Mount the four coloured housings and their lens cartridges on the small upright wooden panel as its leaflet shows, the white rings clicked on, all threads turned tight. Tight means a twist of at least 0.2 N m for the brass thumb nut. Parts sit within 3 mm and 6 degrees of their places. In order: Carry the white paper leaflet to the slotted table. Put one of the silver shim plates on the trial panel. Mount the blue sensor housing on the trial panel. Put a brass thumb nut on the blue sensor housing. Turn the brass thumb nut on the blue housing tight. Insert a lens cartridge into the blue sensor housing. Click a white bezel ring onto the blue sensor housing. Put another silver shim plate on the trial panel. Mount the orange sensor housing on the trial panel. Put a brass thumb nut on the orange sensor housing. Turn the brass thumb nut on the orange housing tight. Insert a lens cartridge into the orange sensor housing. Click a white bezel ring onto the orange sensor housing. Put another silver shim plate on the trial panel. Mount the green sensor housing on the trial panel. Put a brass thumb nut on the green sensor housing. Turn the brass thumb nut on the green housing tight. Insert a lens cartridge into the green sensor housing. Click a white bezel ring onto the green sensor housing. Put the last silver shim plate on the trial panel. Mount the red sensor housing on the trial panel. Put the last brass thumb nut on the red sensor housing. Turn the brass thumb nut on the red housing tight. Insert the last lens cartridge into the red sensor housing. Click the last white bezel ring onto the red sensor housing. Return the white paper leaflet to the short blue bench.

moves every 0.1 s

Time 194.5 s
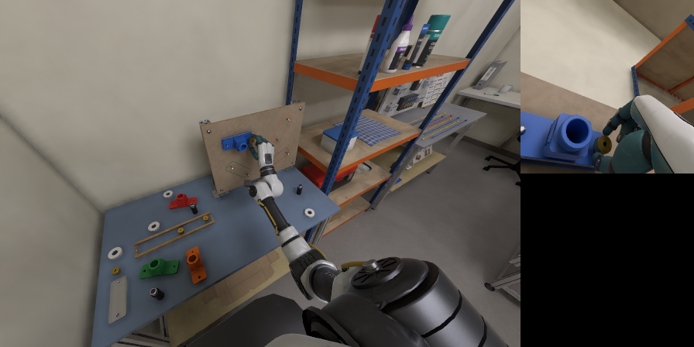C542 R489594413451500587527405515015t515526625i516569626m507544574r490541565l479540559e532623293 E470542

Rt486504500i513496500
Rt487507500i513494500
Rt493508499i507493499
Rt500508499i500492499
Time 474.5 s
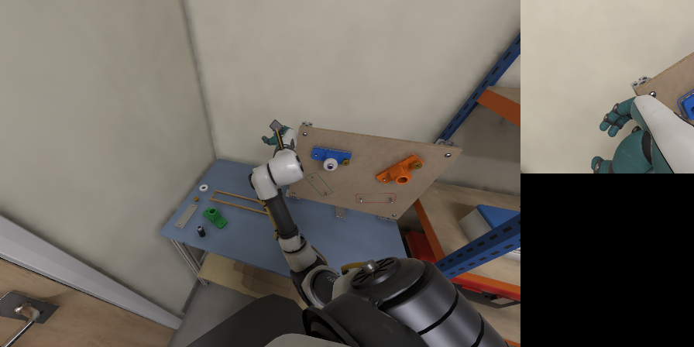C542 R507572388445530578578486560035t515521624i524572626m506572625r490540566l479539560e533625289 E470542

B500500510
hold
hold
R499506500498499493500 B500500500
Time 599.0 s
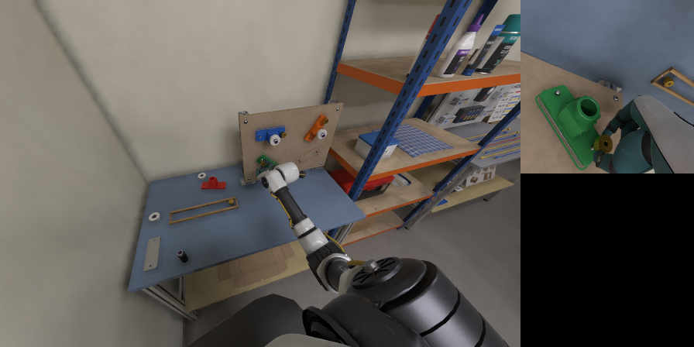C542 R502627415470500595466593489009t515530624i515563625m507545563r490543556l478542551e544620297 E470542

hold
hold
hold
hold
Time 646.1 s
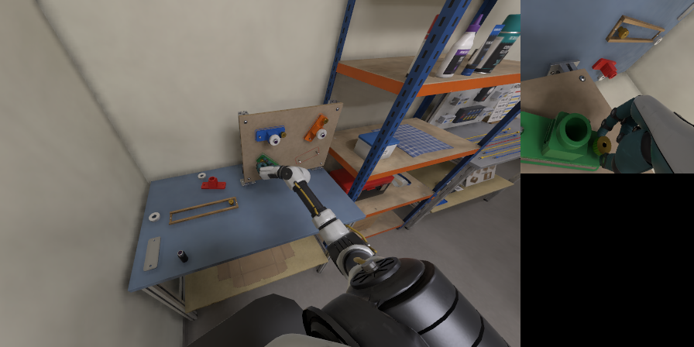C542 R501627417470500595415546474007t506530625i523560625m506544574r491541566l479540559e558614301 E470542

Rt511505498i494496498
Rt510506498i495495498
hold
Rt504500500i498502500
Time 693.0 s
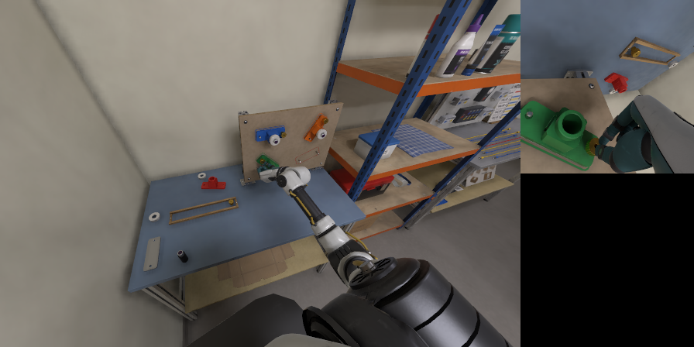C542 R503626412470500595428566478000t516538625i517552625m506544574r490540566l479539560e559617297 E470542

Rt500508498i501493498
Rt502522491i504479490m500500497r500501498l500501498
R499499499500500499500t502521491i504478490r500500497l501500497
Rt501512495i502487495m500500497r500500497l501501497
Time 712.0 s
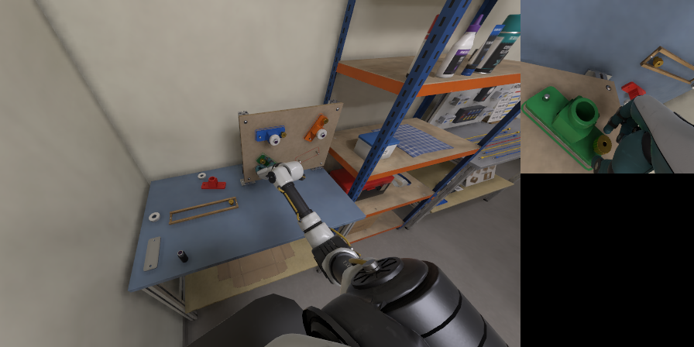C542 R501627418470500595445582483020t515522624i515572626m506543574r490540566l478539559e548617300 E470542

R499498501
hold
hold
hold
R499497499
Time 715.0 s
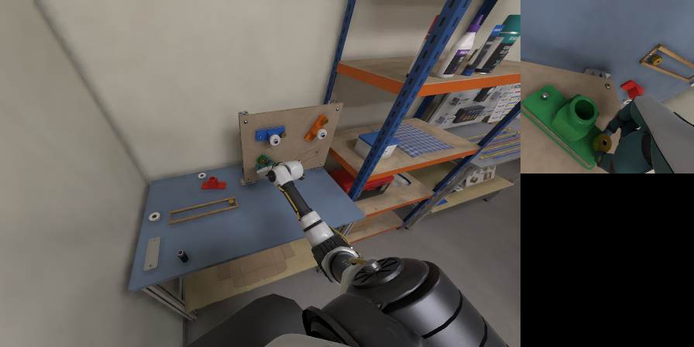C542 R501627419470500595443580482008t514530624i515562625m507544564r491541557l479541552e548617301 E470542

R500498499499500505500
R500498498499500505500
R500498498498500505500t507535484r500502499
R500498499498500505500
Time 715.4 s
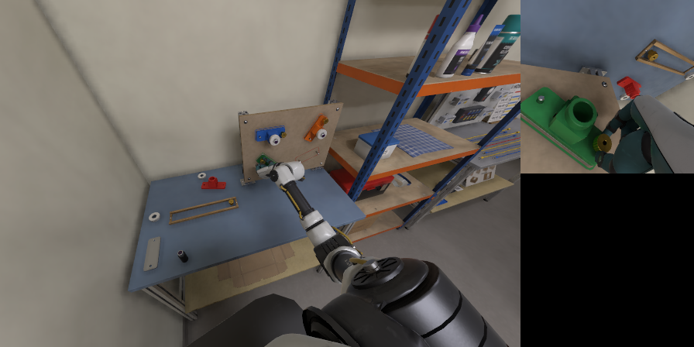C542 R501627418470500595438576481008t513530624i516562625m507545563r490543556l478542551e550617301 E470542

R500498499498500505500
R500498498499500505500
R500498498499500505500
R500498498499500506500
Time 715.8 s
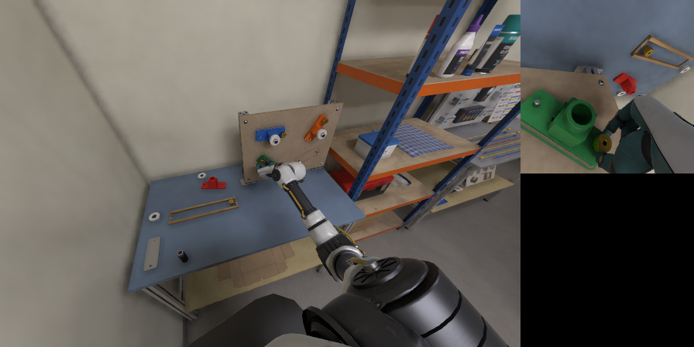C542 R501627418470500595433572479008t512530624i516562625m507545563r490543556l478542551e551616301 E470542

R500498499499500506500t510536484
R500498498498500505500
R500498498498500505500
hold
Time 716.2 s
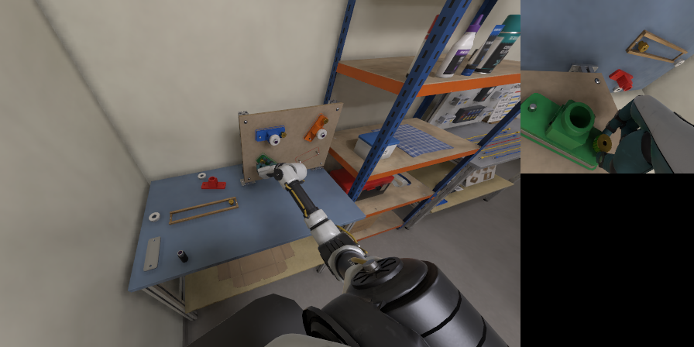C542 R501627418470500595429567478008t511530624i516562625m507545563r490543556l478542551e553616301 E470542

hold
Rt512536483i506465482
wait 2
R500498499500500502500
R500498499499500504500t513536483i506465482
R500498498499500505500
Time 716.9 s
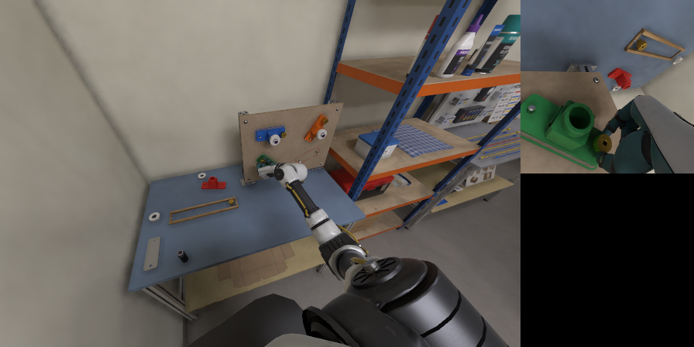C542 R501627419470500595427565477008t512530624i516562625m507545563r490543556l478542551e554615302 E470542

R500498498499500505500
R499498499499500505500
R499497498499500504500
R499497498499500503500
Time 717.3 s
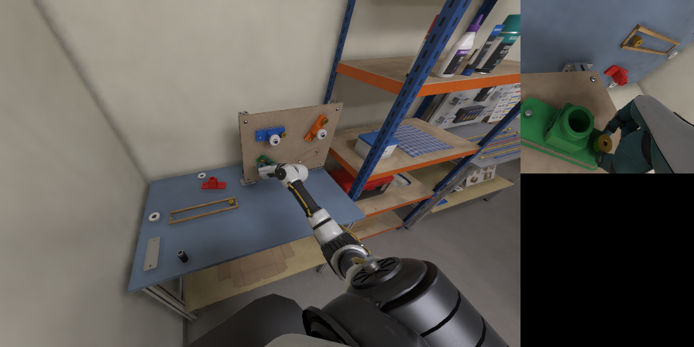C542 R501627418470500595424560476008t513530624i516562625m507545563r490543556l478542551e555615302 E470542

Rt512537482
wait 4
Rt513537482
R499497498
hold
hold
hold
R500498498500500502500
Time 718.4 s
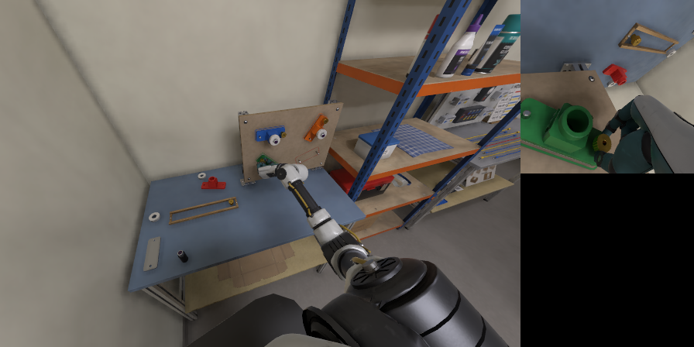C542 R501626418470500595423559476008t515530624i516562625m507545563r490543556l478542551e555615301 E470542

R500498498499500504500
R500498498498500505500
R500498498498500505500
Rt513537482i506466483
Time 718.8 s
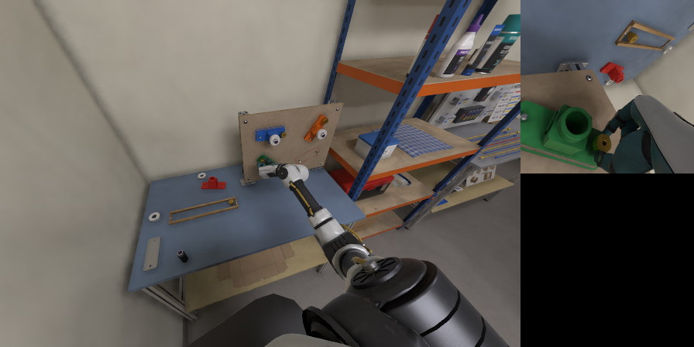C542 R501626418470500595420555475008t515530624i516562625m507545563r490543556l478542551e556614302 E470542

R500498498500500502500
hold
hold
R500498498499500502500
R500498498499500504500
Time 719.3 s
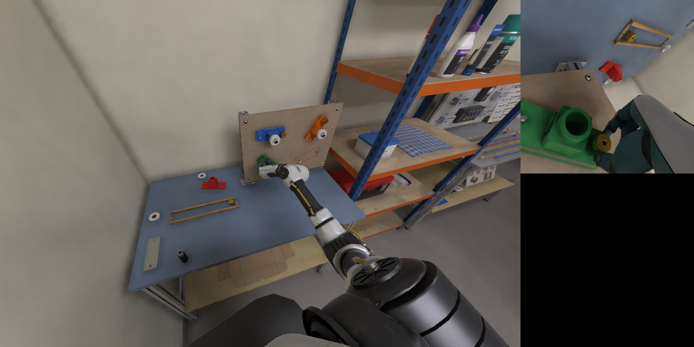C542 R501626418470500595420554475008t516530624i516562625m507545563r490543556l478542551e556614302 E470542

R500498498499500505500
R500498498499500505500
R500498498499500504500
hold
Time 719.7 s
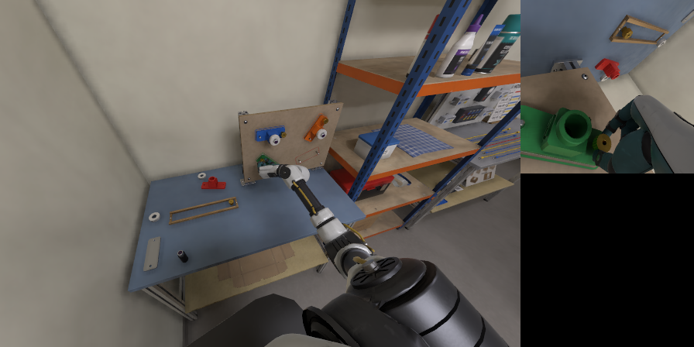C542 R501626418470500595417549474008t517530624i516562625m507545563r490543556l478542551e557614302 E470542

hold
hold
R500498498499500502500
R500498498499500504500
R500498498499500505500
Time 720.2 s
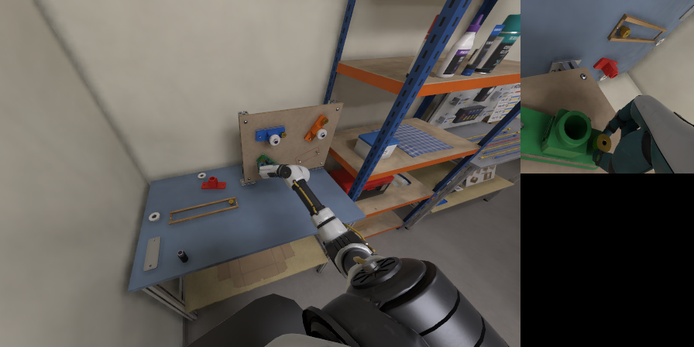C542 R501626418470500595416547474008t517530624i516562625m507545563r490543556l478542551e558614302 E470542

R500498498499500505500
hold
hold
hold
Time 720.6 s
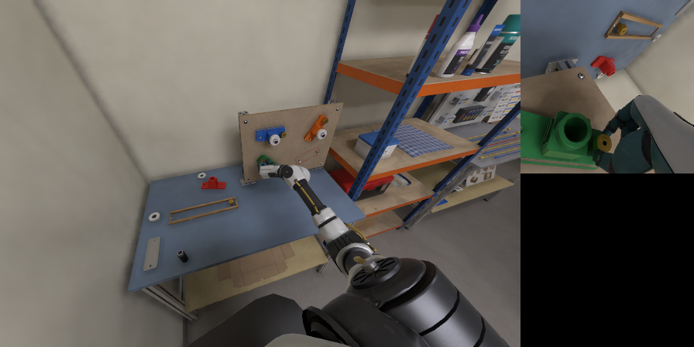C542 R501626418470500595414543473008t517530624i516562625m507545563r490543556l478542551e558613302 E470542

R499498498499500503500
R499498498499500504500
R499497498498500505500
R499497498498500505500
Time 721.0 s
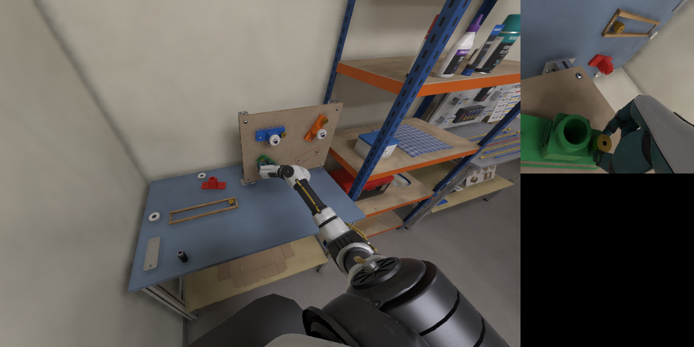C542 R501626418470500595412540472009t516530624i516562625m507545563r490543556l478542551e559613302 E470542

R499497498499500504500
hold
hold
R500498498499500503500
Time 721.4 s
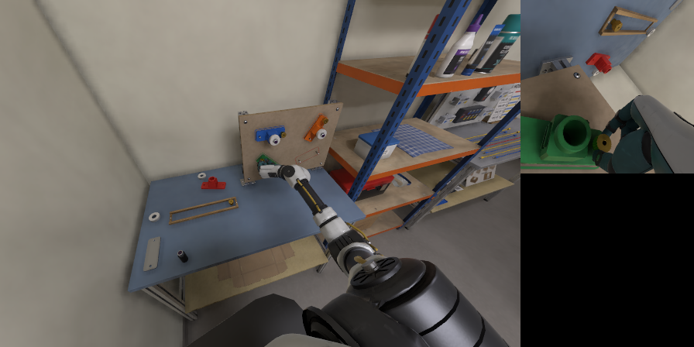C542 R501626418470500595412538472009t517530624i516562625m507545563r490543556l478542551e559613302 E470542

R500498498499500505500
R500498498499500505500
R499498498499500505500
hold
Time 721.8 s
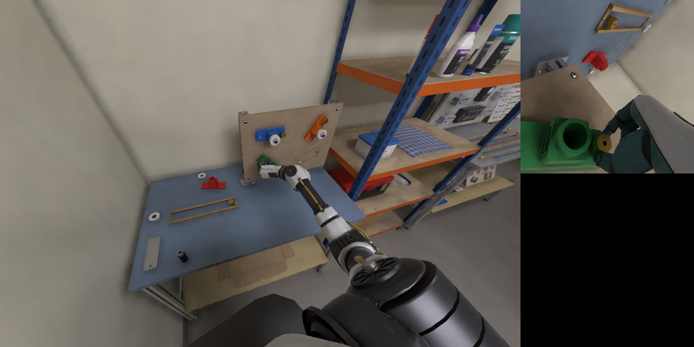C542 R501626418470500595410532472009t516530624i516562625m507545563r490543556l478542551e560612302 E470542

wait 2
Rt506520493i502482493
Rt501500500i500499500
Rt500498500i500502500
Rt501497500i500504500
Rt501492500i500509500m500500502r500499502l500499501
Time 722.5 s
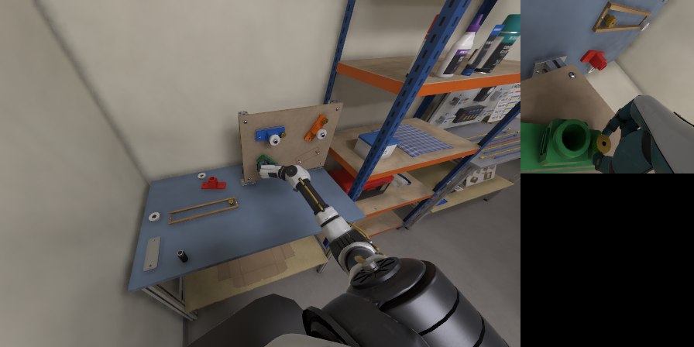C542 R501626418470499595409531472014t515526624i516566626m507545563r490543556l478542551e560612302 E470542

Ri500509500m500500506r500496504l501497503
Rt500496500i500505500r500499505l501498505
Ri499501500m500500506r500499503
Rt499501500m500499505r500501504l500500502
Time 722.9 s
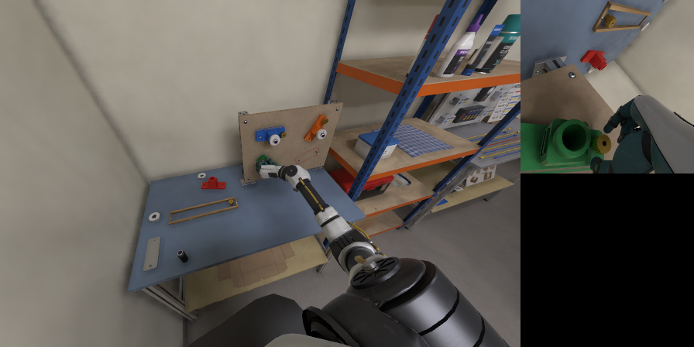C542 R501626418470499595409531472023t516521624i515573626m507544570r490541561l479539555e560612302 E470542

Rm500499505r500501503l500500503
Rm500500502r500501503
Rm500500501r500500502l500500503
hold
Rr500499501
hold
R500498498t500497500i500502500r500499501
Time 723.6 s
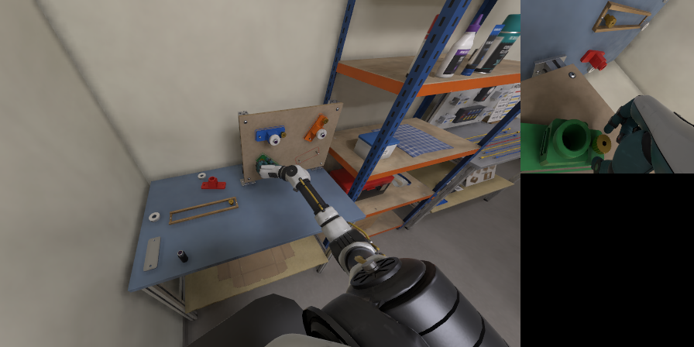C542 R501626418470499595409531472022t515521624i515573626m507543574r490541565l478539559e560612302 E470542

R501498495
R502498490i500502500
R504498482
R507498476
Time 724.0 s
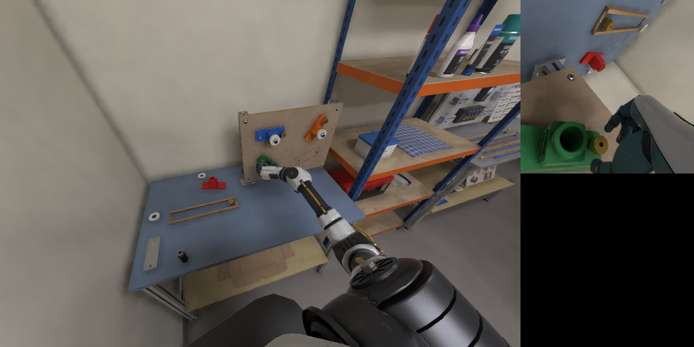C542 R502626415470500595409531472026t515519624i515575626m507543574r490540566l478539559e563613300 E470542

R508498471
R508497470
R504498479
hold
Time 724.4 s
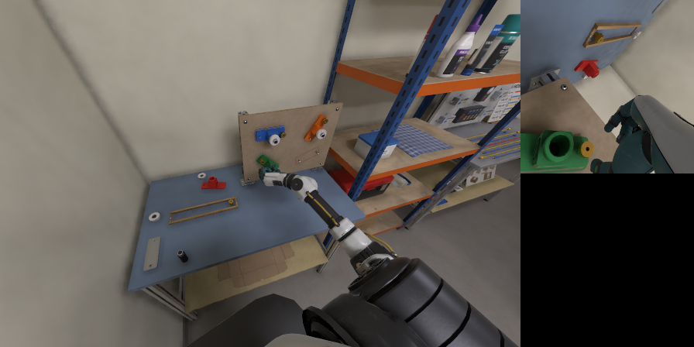C542 R505626405470500595409531472026t515518624i515575626m507543574r490540566l478539559e572612293 E470542

hold
hold
hold
hold
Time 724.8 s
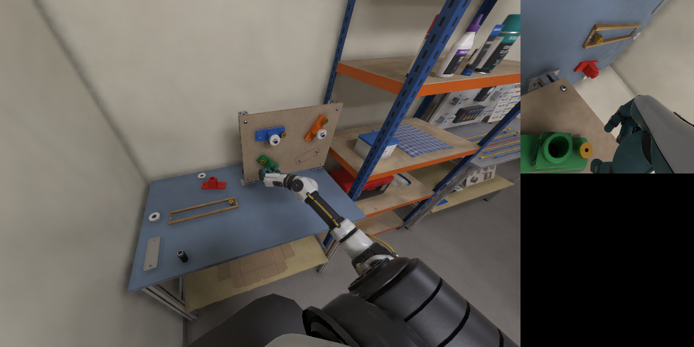C542 R505626405470499595409531472026t515518624i515575626m507543574r490540566l478539559e572612292 E470542

R500499500
hold
hold
hold
hold
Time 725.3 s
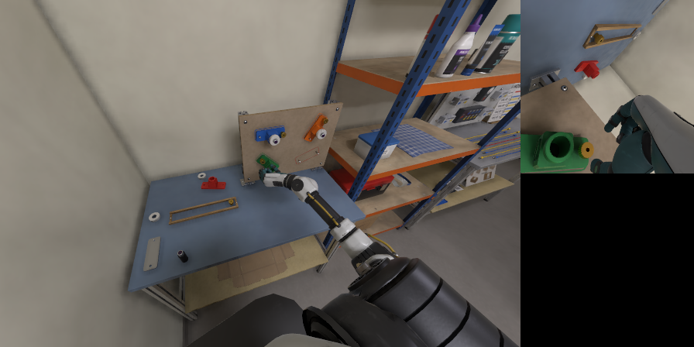C542 R505627405470499595409531472026t515518624i515575626m507543574r490540566l478539559e572612293 E470542

Rt500497501i501505501m499500505
Rt500488501i503515501m499502521
Rt500478500i506524500m498523542
Rt501475498i506521499m500555544
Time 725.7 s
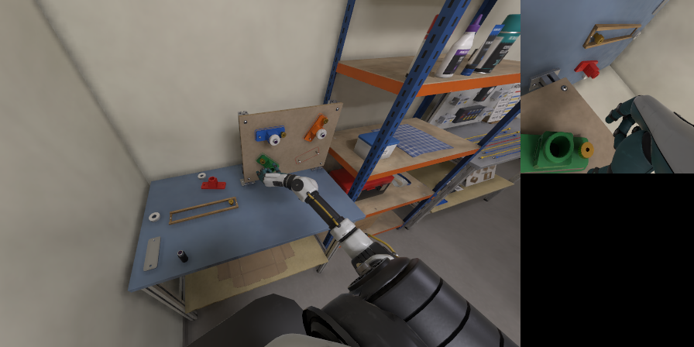C542 R505627405470499595409531472047t514507626i518591627m505547598r490540566l478539559e572612293 E470542

Rt501481497i506514497m501553527
Ri503507498m502538507
Rt500496499m501517499
Rm500508500
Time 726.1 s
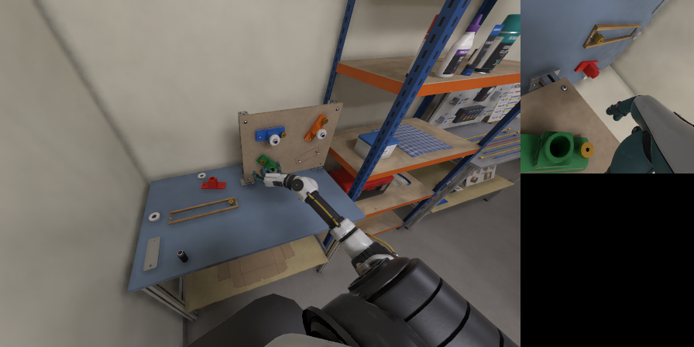C542 R505627405470499595409531472096t515488623i523605625m506605625r490540566l478539559e572612293 E470542

Rm500503500
R500498496499500500500t500516502i500490501m500488500
R502498487496501500500t500518502i500488501m500488500
R503497480492501499500t500515501i500487500m500488500
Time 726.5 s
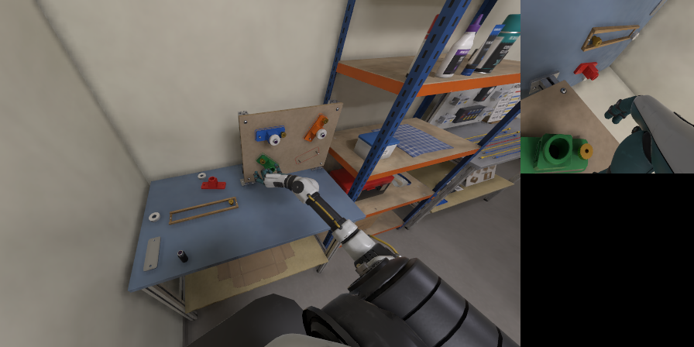C542 R506627403471503596409530471078t515502625i523595626m506595625r490540566l478539559e574612291 E470542

R500496479488502499500t500511500i500489500m500488500
R496496482484504499500t500512500i500488500m500488500
R492497484482505499500t500513500i500488500m500488500
R488497485480505499500t500511500i500489500m500488500
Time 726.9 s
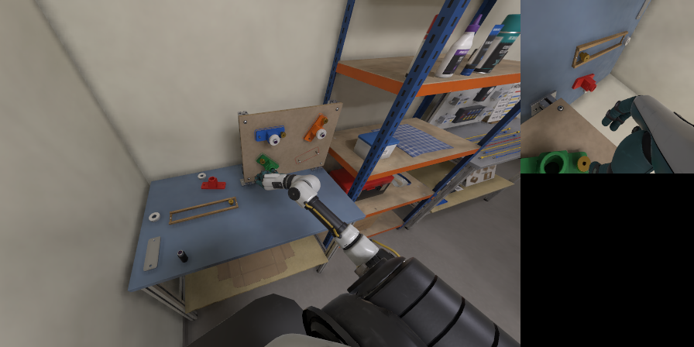C542 R504627396475524594408525470048t515517625i523580625m506581625r490540566l478539559e575613289 E470542

R485497485480505498500t500500499i500499500m500499500
R482498485480505498500t501511498i500494499m500494499r500500499l501500499
R480499485480505499500t500500499i500498500m500498500r499500500l501500500
R478500485480505499500t501513498i500492499m500492498r500500499l500500499
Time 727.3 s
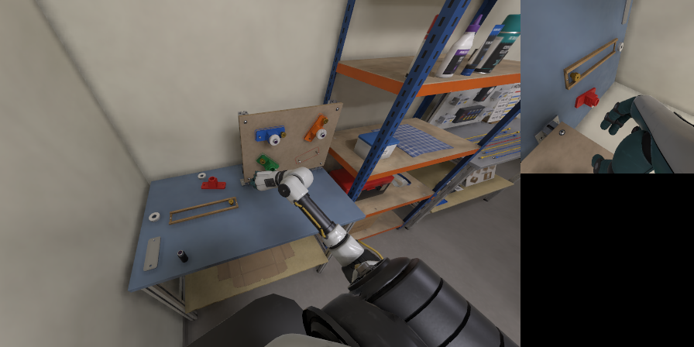C542 R498628390482548586406518470037t516523623i523574625m506575625r490540565l479539559e566617290 E470542

R476500485480504499500t499498501i500499500m500499500r500500501l500500501
R474500486480504498500t500505500i500497500m500497500r501500500l500500501
R474501487480504498500t499495501i500501500m500500501r500500501
R473502487480505498500
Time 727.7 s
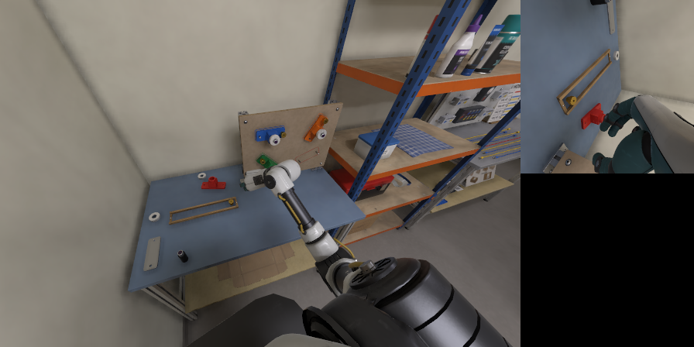C542 R489629384488570570405512471032t515525624i523572625m506572625r490540566l479539560e550621294 E470542

R473503488480505499500
R474504489480505499500
R475505490480504499500
R476506490481504498500
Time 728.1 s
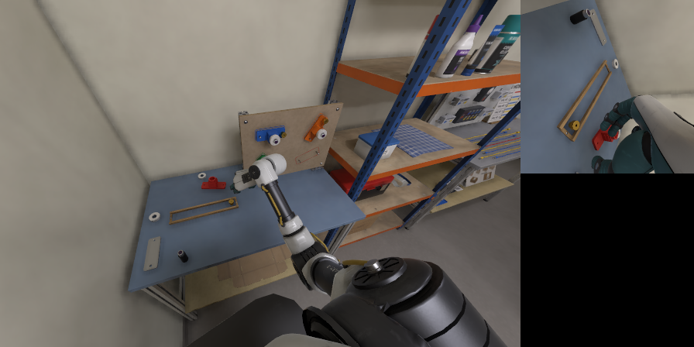C542 R479632380493586550403506475035t515522624i523572625m506572625r490540566l479539560e534621298 E470542

R477506491481505498500
R479507493480505498500
R481508494480505499500
R484509496480504499500
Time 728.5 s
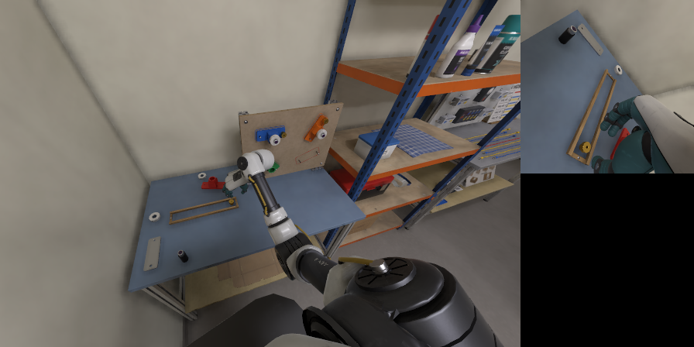C542 R472637376497597526402503480035t515522624i523572625m506572625r490540566l479539560e522617302 E470542

R487510497481504499500
R491513498482504499500
R495518498485504499500
R498519499489503499500
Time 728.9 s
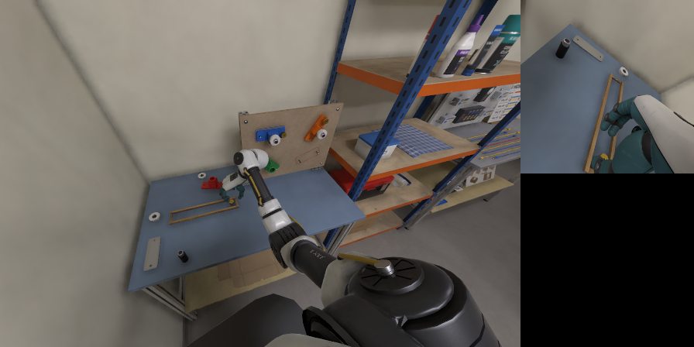C542 R469643375500600503401500485035t515522624i523572625m506572625r490540566l479539560e518612308 E470542

R499512499
hold
R499498498500500500500
hold
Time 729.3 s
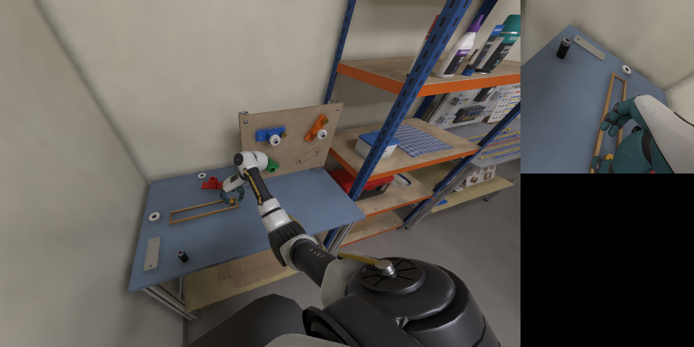C542 R469645375500600499401500485035t515522624i523572625m506572625r490540566l479539560e517611308 E470542

R500498499
hold
B497501507
B490504520
B482507536
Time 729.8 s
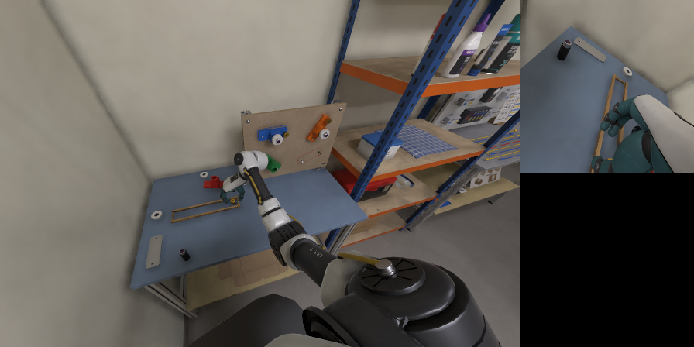C542 R469646374500600499401500485035t515522624i523572625m506572625r490540566l479539560e518611307 E470542

B475509551
B469511562
B466512569
B465512571
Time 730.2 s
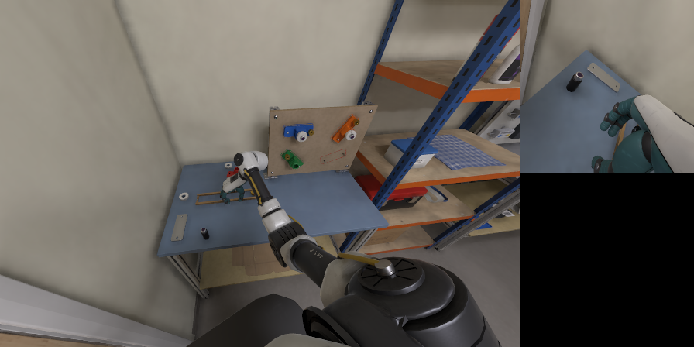C542 R469645374500600500401500485035t515522624i523572625m506572625r490540566l479539560e518611308 E470542

B466511569
B470510562
B476508550
B483506536
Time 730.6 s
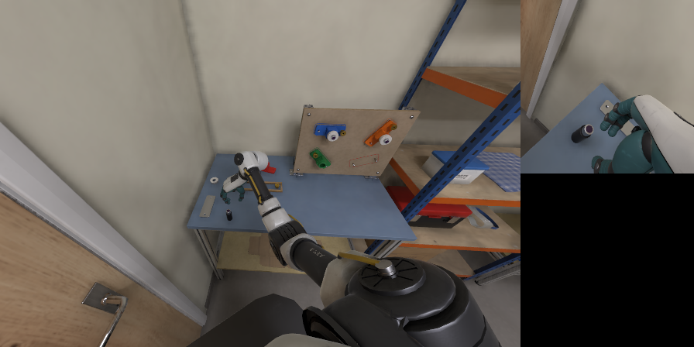C542 R469645376500600500401500485035t515522624i523572625m506572625r490540566l479539560e518611310 E470542

B491504519
hold
R498500501
hold
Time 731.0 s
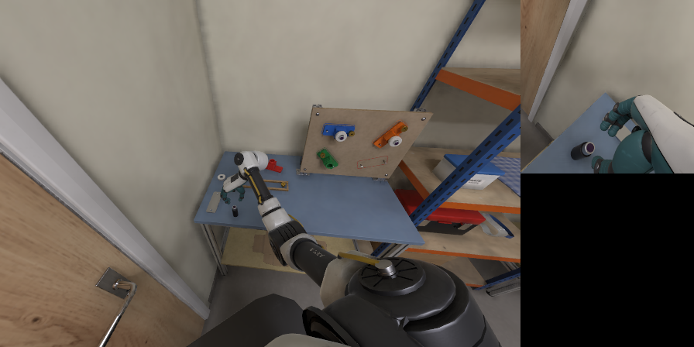C542 R469645375500600499401500485035t515522624i523572625m506572625r490540566l479539560e518611309 E470542

hold
hold
hold
hold
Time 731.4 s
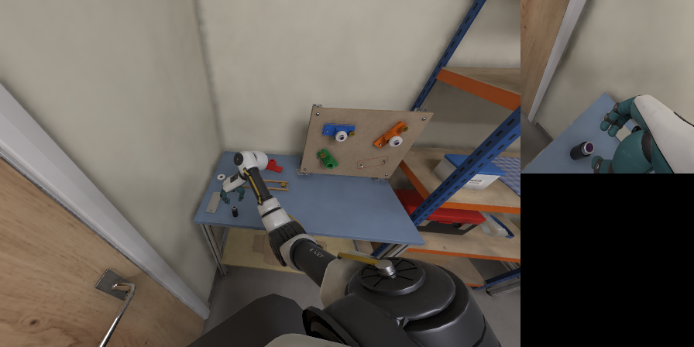C542 R469645375500600499401500485035t515522624i523572625m506572625r490540566l479539560e517611309 E470542

hold
hold
R498511499
R497523498
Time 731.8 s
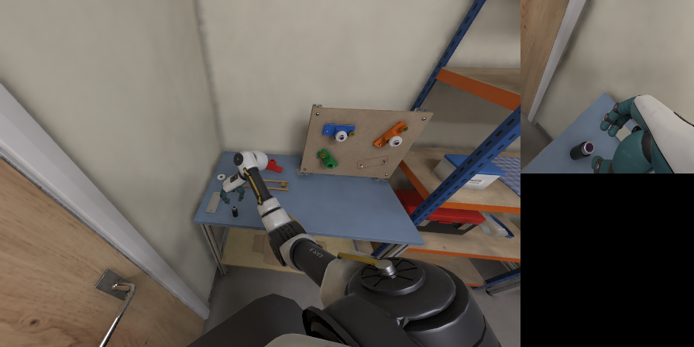C542 R468647375500600500401500485035t515522624i523572625m506572625r490540566l479539560e517611308 E470542

R497529497
R498524498501500500500
R499517498
R500512498
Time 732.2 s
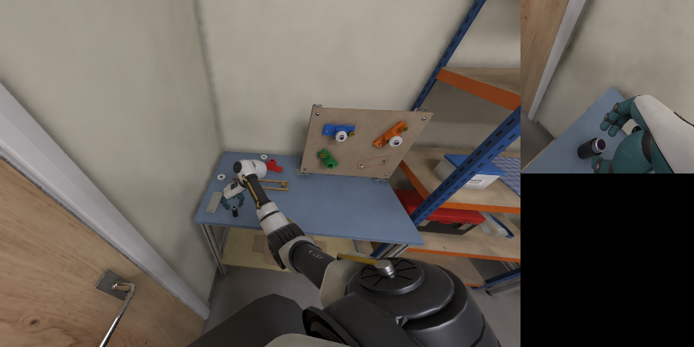C542 R468657375500600500401500485035t515522624i523572625m506572625r490540566l479539560e517612307 E470542

R500506498
hold
R500499499
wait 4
R500497498
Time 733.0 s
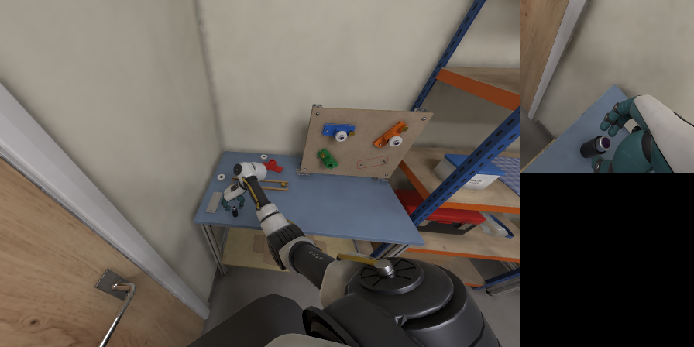C542 R468659375500600500401500485035t515522624i523572625m506572625r490540566l479539560e517612307 E470542

hold
hold
hold
Rt500505500i500497500m500496500
hold
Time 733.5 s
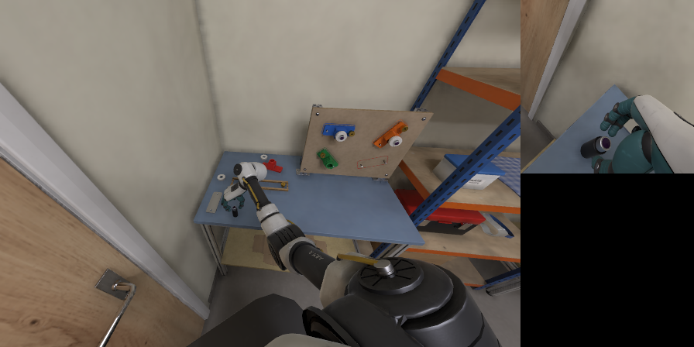C542 R468659375500600500401500485033t515523624i523572625m506571625r490540566l479539560e517612307 E470542

Rm500495500
Rt500504500i500497500m500495500
Rm500495500
Rt500503500i500497500m500495500
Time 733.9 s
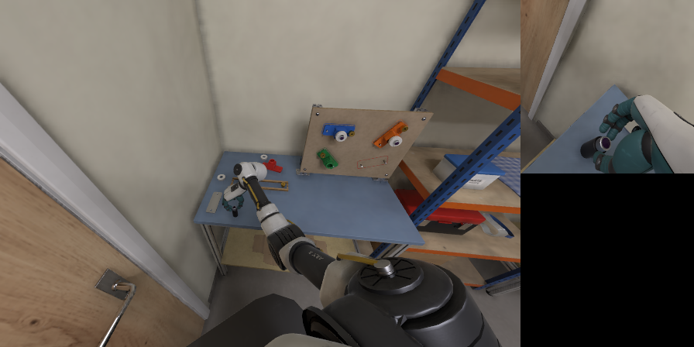C542 R468659375500600500401500485022t515529624i523568625m506565625r490540566l479539560e517612307 E470542

Rt500503500i500497500m500495500
Rt500503500m500495500
Rt500503500i500497500m500498500
Rt500499500i500497501m500501500
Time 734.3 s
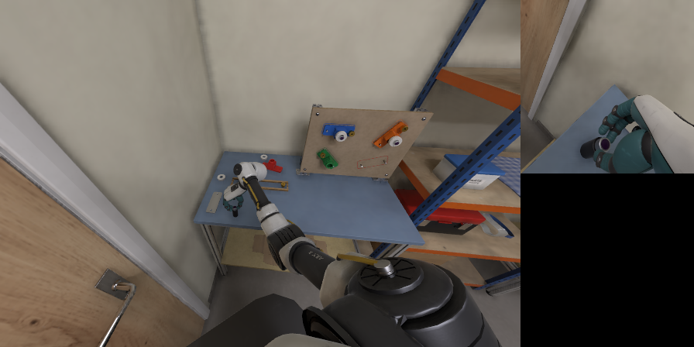C542 R468659375500600500401500485017t515531624i523565625m506561626r490540566l479539560e517612307 E470542

Ri500497501
Ri500496500
Ri500494500
Ri500494500
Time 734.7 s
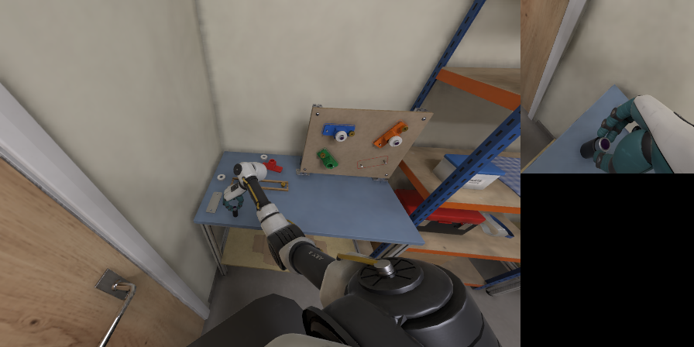C542 R468659375500600500401500485017t515530624i523561626m506562626r490540566l479539560e517612307 E470542

Ri500494500
Rt500504499i500498499m500498499
Rt501510498i499497498m500495498r500500498l500500498
Rt501511497r500500497l501500497
